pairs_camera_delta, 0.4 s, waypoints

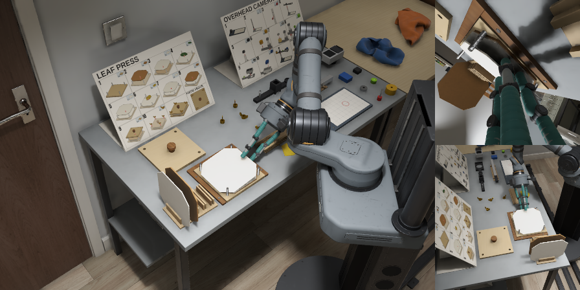R 102 38 1677, -60 79 8, 47 27 84, 26. Base. Camera 2057, 1 -71 -71

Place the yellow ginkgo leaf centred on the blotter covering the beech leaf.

position x=+11 y=-9 z=+4 rotation rx=+0.0 ry=+0.0 rz=+0.0 | base forward=+0 left=+0 turn_left=+0.0
